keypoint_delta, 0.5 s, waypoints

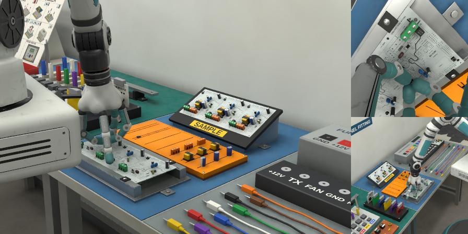R -158 458 1120, 8 100 5, 87 -10 49, 6, tips 0 -9 133, 112 -36 130, 7 9 133, -7 9 133, -108 -36 134. Base. Camera 488, 0 33 94, 100 -1 0

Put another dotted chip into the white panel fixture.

R501508499503500502495501497t500502499i499500500m498499499r501499499l498500499
